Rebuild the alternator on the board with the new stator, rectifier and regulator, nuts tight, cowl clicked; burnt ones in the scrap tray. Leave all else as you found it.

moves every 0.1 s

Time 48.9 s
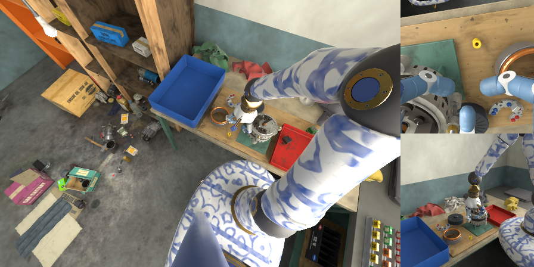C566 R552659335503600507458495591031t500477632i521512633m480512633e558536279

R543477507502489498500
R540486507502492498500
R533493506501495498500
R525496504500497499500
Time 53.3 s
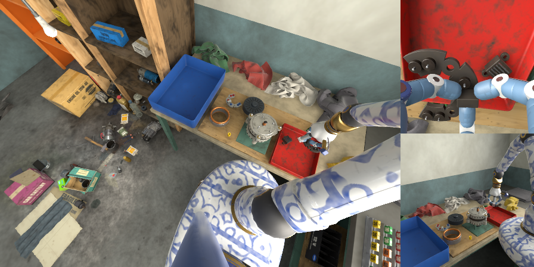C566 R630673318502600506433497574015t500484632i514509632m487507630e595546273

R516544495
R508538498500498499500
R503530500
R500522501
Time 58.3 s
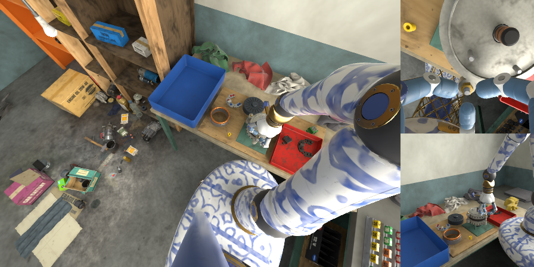C566 R570660318502600503588500452023t500480632i516510633m483510633e555532269

R500507500t500505500i496497500m504498500
R500505500500499500500
R500503500t500505500i496497500m504497500
Rt500504500i496498500m504497500
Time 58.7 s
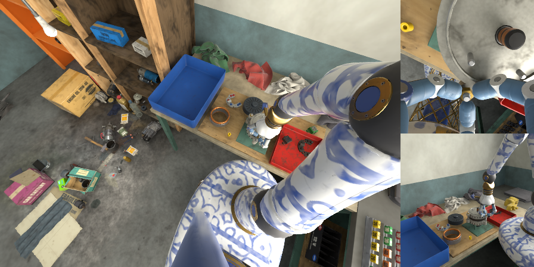C566 R570662318502600503588500452014t500485632i513507632m487508633e555533271

R500501500t500504500i496498500m504497500
Rt500504500i496498500m501500500
Rt500504497i494496495m507496495
Rt500515488i480489481m521488480
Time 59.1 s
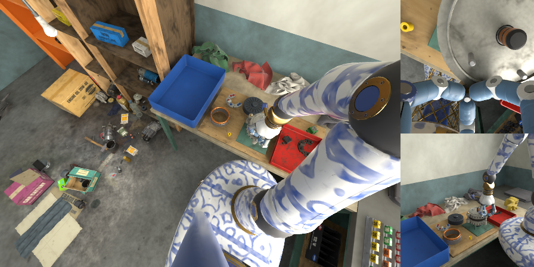C566 R570662318502600503588500453008t500488632i510505632m489506633e555533271

R500501500500494500500t500523478i472484465m530483464
R500500500500483500500t500522479i472484467m529483465
R500500500500469500500t500520482i474485471m527484470
R501500500499457499500t500522480i472484467m530483465
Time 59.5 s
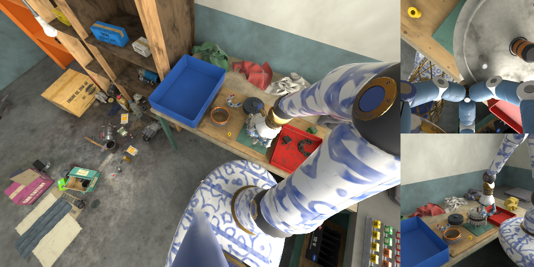C566 R570662318501600503598500483007t500489632i510506632m489506633e556533271

R501500500499461499500t500523478i471483464m531482462
R501500500500479499500t500522479i472484467m530483465
Rt500524476i470483462m531482460
Ri470483461m531482459
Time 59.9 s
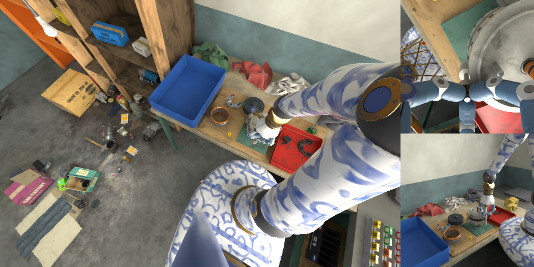C566 R570662318501600503599498510007t500489632i510506632m489506633e557533271

Ri470483460m532482458
R501500500503489497500t500522479i472484466m530483464
R501499499507467492500t500519483i474485472m527484471
R501499499508450489500t500516486i478487477m524486476
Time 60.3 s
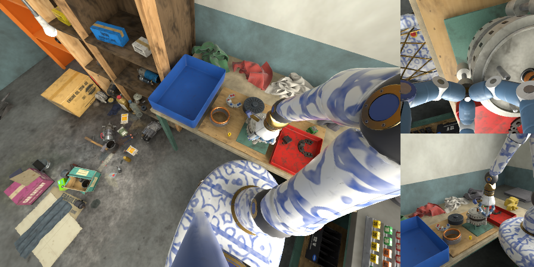C566 R570662318506599511591490540007t500489632i509505633m489506633e557532269

R501499500505445489500t500513489i482490482m520489481
R501499501501461492500t500510493i486492487m515491487
R501499501500483496500t500508494i488493489m514492489
Rt500508495i489494490m512493490
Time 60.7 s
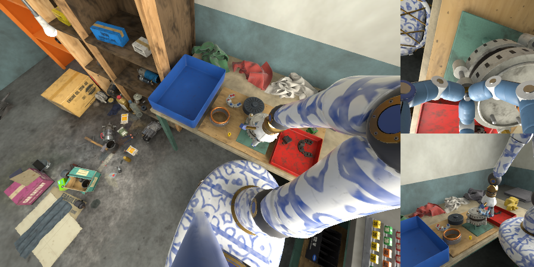C566 R570662318509598517563481575007t500488632i509505633m489506633e556531265

Rt500507495i490495491
Ri490495492m511494491
Rt500504498i495498496m506497496
Rt500501500i499500500m501500500
Rt500499500i501501500m499501500
Rt500498500i502501500m498501500
Rt500497500i503502500m497502500
Rt500497500i503502500m497502500
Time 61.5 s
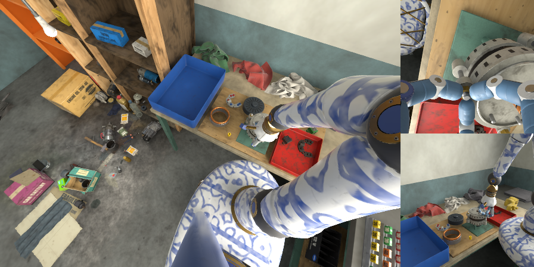C566 R570662319509598517563481575011t500485632i511506633m488507633e556531265

Rt500494500i506504500m495503500
Rt500496500i505503500
hold
hold
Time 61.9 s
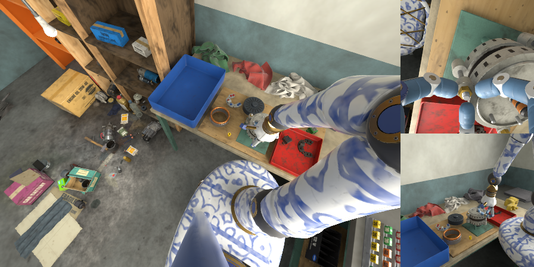C566 R570662319509598517563481575023t500480632i517510633m483509633e556531265

hold
R500498500
R500496500
R500495500
R500495500
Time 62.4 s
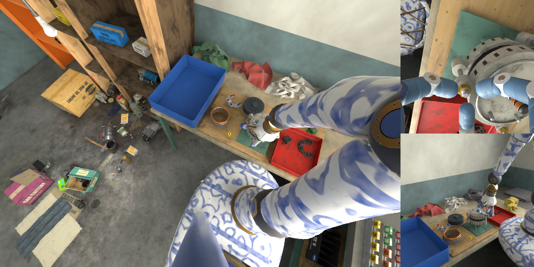C566 R570660319509598517563481575023t500480632i517510633m483510633e556531264

hold
hold
hold
R500499500
Re500503494
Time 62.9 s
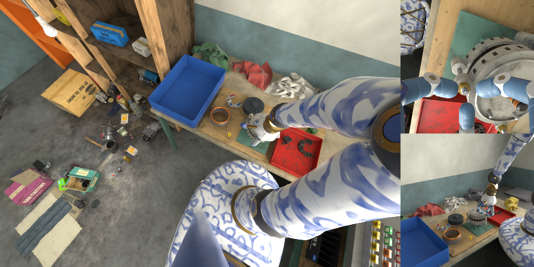C566 R570660319509598517563481575023t500480632i517510633m483510633e556531263

Re498507489
Re497511485
Re496513483
Re496515481
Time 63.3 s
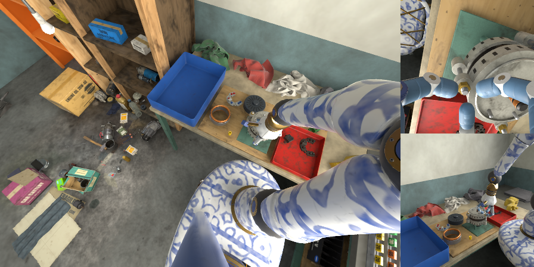C566 R570654319510598517563481575023t500480632i517510633m483510633e555530257

Re496517481
Re496517483
Re497515486
R501500501e497512490
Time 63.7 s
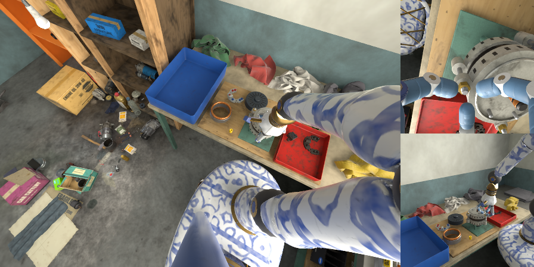C566 R570647319509598517563481575023t500480632i517510633m483510633e553529250

R500501501e498508494
hold
hold
hold
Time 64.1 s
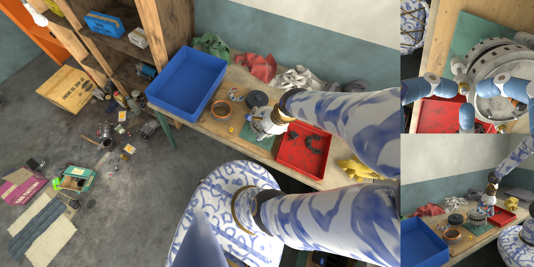C566 R570645319509598517563481575023t500480632i517510633m483510633e552529249

hold
hold
R500501498503523504500
R499502497505546508500
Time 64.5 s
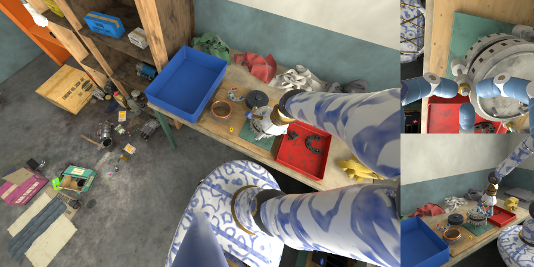C566 R570645318509598518579482559023t500480632i517510633m483510633e552529248

R499501498506555510500
R500501500506556510500t500504500i497498500m503499500
R500503500506556510500t500506500i495497500m505498500
R500505500505556510500m505497500
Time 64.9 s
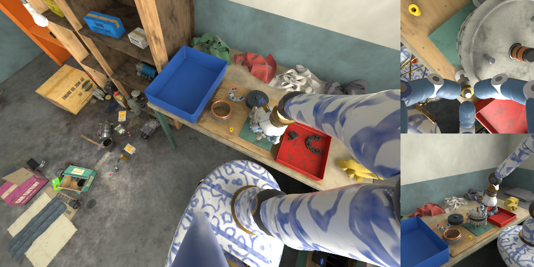C566 R570646318510598518598494481015t500485633i514508633m486508633e552529248

R500504500506556510500t500504500i495497500m505497500
R500502500506556510500t500504500i495497499m505497499
R500500499506556510500t500504500i495497499m501500499
R500500500505548509500t500501499i496499498m503498498
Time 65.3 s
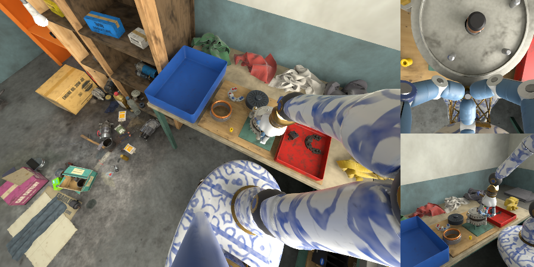C566 R570647318510598519554511416009t500488633i511505634m489507633e552529249

R500501500501509502500t500502497i494498496m505496496
R499501499497467494500
R499501500494444489500t500503498m506496496
R500501500494439488500t500504498i493498495m507497496
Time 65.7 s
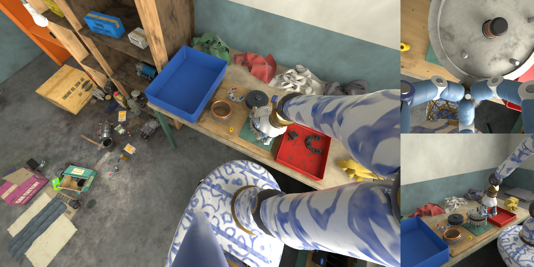C566 R570647318510598519586501448009t500488632i511507633m488505633e552529249

R500500500494439489500i492496494
R500500500494439489500t500504497i492495494m509497495
R500500500494440489500t500504497i492493494
R500500500494440488500t500505497i493492493m509498495
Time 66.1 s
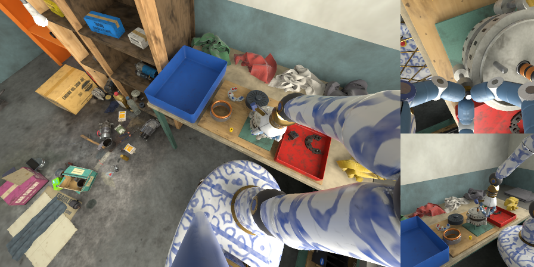C566 R570647318510598519593484533008t500488632i509507633m489505632e552529249

R500500500494440488500t500505497i492492492m510497494
R500501500494440489500i491492492
R500501500493440489500t500506496i490491491m511496493
R499501500493440488500
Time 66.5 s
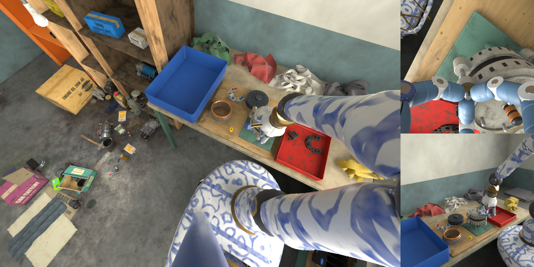C566 R570647318510598519530479593008t500488631i510507632m490505633e552529249

R499501500494440488500t500507495i489490490m512496491
R500501500494440489500t500508495m513495490
R500501500493440489500i489489489m514495489
R500501500493440489500
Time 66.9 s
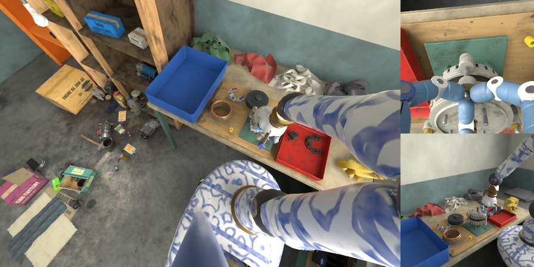C566 R570647318510598519445490583007t500488632i509507632m489505633e553529249

R500501500494440489500
R500501500494440488500
R500501500494440488500
R500501500494440489500t500509493i489489490m515496489
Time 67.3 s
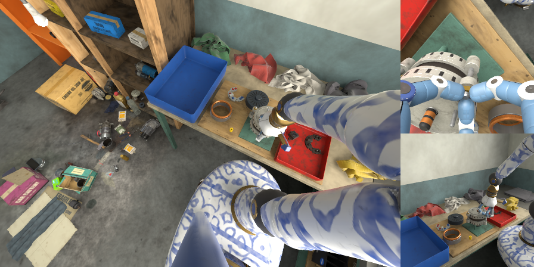C566 R570647318510598519401508510007t500488632i510506631m489505632e553529249

R500501500494440489500
R500501500494440488500t500508494i491492493m511497492
R500501500494440488500t500503498i497497498m504499498
R501501500494444489500t500499500i500501500m499500501
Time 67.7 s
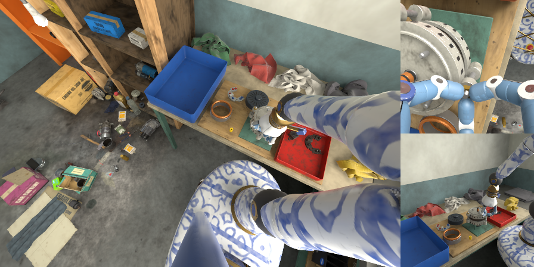C566 R569647318510598519431520430008t500487633i510506631m490505632e553529249

R501501500496464493500i501501500m498501501
Rt500498500i502502500
R500500500500498500500t500497500i503502500m497502500
Rt500494500i505503500m494504500
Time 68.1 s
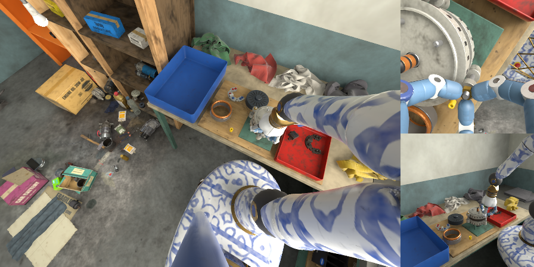C566 R570647318510598519449521417013t500484633i512508631m487506632e553529249

R500500500500500500500i505502501m495504500
Rt500497500
R500500500501509502500i502501501
R501500500503532506500
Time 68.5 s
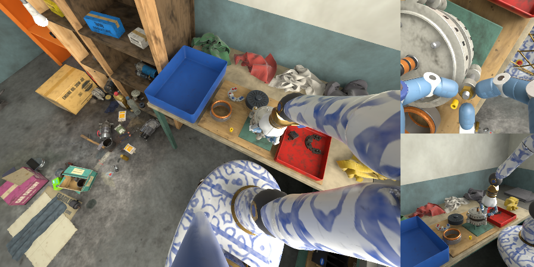C566 R570647318510598519440521423023t500480633i516509632m483509633e553529249

R501500500505551509500
R501500500506558511500
R500499500506559511500
R500496500506560511500
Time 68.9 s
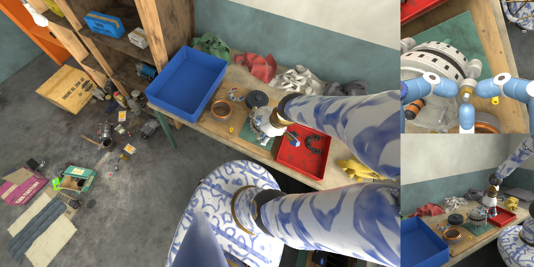C566 R570647318510598519401511496023t500480633i516510632m483509633e553529249

R500495500506560511500
R500497500506560511500
R500500500506560511500
R500501500506559511500
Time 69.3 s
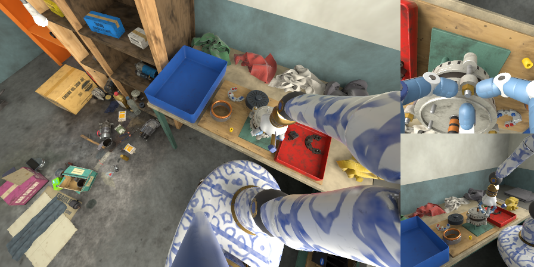C566 R570646318510598518433493574023t500480633i516510632m483509633e552529248

R500502500506559511500
R500503500506560511500
R500503500506560511500
R500500500507560511500
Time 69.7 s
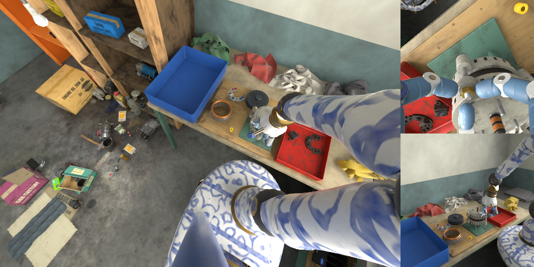C566 R570647318510598518515480597023t500480633i516510632m483509633e552529249

R500497500507560511500
R500496500506559512500
R500498500506559512500
R500499500506560511500
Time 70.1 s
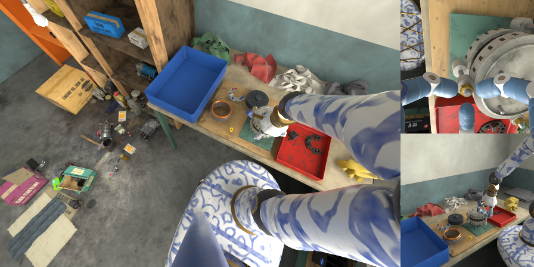C566 R570646318510598518586483548023t500480633i516510632m483509633e552529248

R500500500506560511500t500505500i497498500m504498500
R500503500506560511500t500506500i496498500
R500505500506560511500t500505500i496498500m505498500
R500503500506559511500t500504500i496497500m505498500
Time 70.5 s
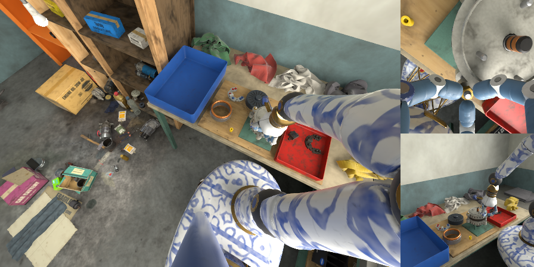C566 R570647318510598518593498463013t500486633i513508632m487507633e552529249

R500500499506559511500t500504500i496497500m505498500
R500500500506560510500t500499500i496497500m504497500
R501500500504542507500t500501499i498499499m501499499
R501501500500497499500t500504497i495498496m504497496
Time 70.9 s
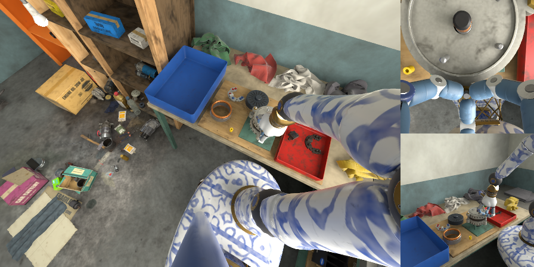C566 R570647318510598518550511414009t500487633i511505633m489506633e551529249

R500501500496458492500i496499497
R500500500494442490500m505497496
R500500499494440489500i495498497m505496496
R500500499494440489500t500504498m506496496
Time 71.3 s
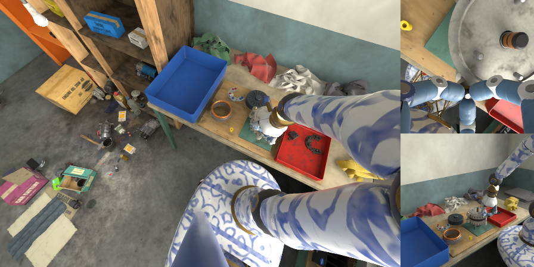C566 R570647318510598519597494478008t500488632i511505632m490506632e551529249

R500501499494440489500i493497496m506496496
R500501500493440489500t500505498i492497495m506495496
R500501500493440488500i492496494m507495495
R501501500494439489500t500505498i491495493m508494494
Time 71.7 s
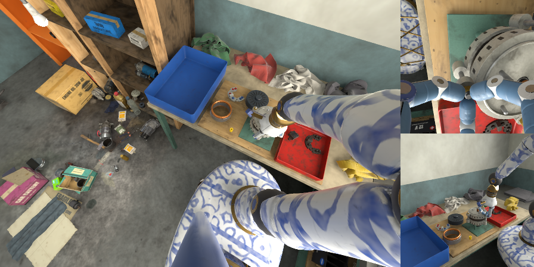C566 R570646318510598518577480561008t500489631i511506633m490506632e552529249

R501501500494439489500
R501501500494440489500t500506497i490494492m510494492
R500501499494440489500
R500501499493440489500t500507496i489493492m511493491
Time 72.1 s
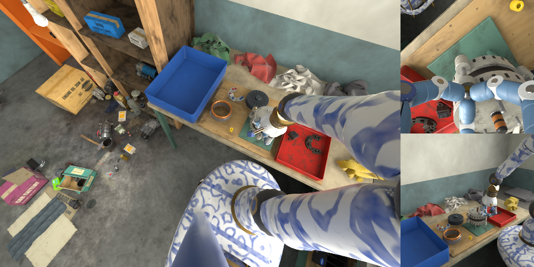C566 R570646318509598519499481598007t500489632i510506632m490506633e552529248

R501501499493440488500t500508496i488493491m512492490
R500501500494440488500t500508495m513492489
R501501499494440489500t500509494i487492490m514492488
R501501500493440489500
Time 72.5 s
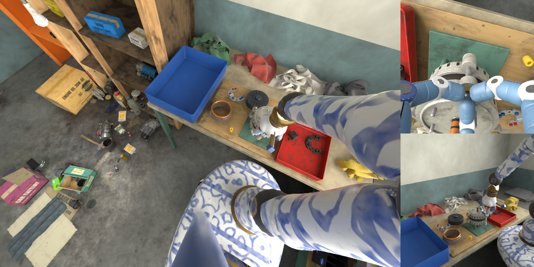C566 R570646318510598518421496562007t500489632i510506631m490506633e553529248

R501501500493440489500m515492487
R501501500493440490500
R501501500494440490500
R500501499494439489500
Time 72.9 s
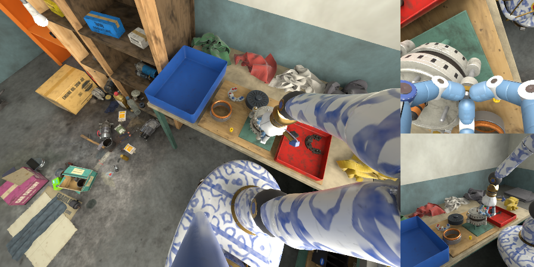C566 R570646318509598517403513479007t500488633i510506631m489505633e553529249

R501501499494439489500t500506496i492495495m510495493
R501501500494440490500t500501499i498499499m502499499
R501501500495449492500t500500499i501501500m500501500
R501501500497471495500t500499500m499502501
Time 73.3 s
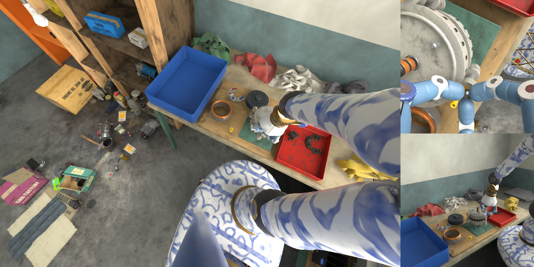C566 R570646318509598517449519416008t500488633i510506631m489505632e553529249

Rt500498500i503502500m498502501
Rt500497500i503502500m497502501
Rt500493500i505503501m494504500
hold
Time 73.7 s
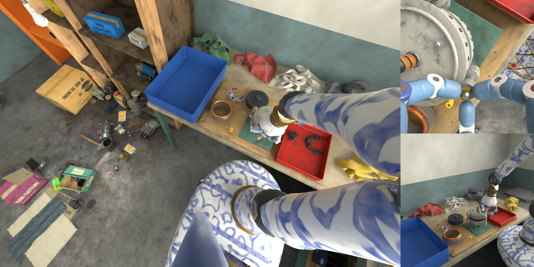C566 R570646318509598517451519415018t500482633i514508632m485508633e553529249

Ri503502501m497502500
R500500500501507501500t500499500
R500500500503529505500
R500500500505549508500
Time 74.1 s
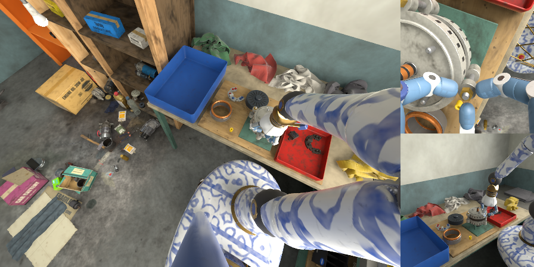C566 R570647318509598517429518432023t500480633i516509632m483510633e553529249

R500500500505558510500i501500500
R500499500505560510500
R500497501505560510500
R500495500506559510500
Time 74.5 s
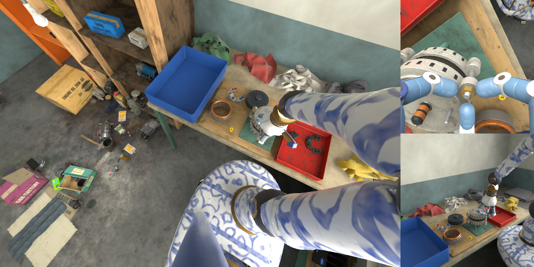C566 R570646318509598517401507512023t500480633i517509632m483510633e553529249

R500497500506559510500
R500499500505560510500
R500501501505560510500
R500501500506559510500
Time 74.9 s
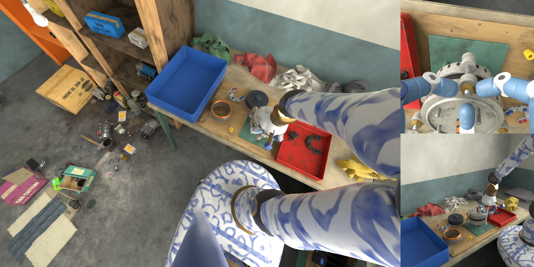C566 R570645318509598517446491583023t500480633i517509632m483510633e552529249

R500503499506559510500
R500504500505560510500
R500503500505560510500
R500500500506559510500
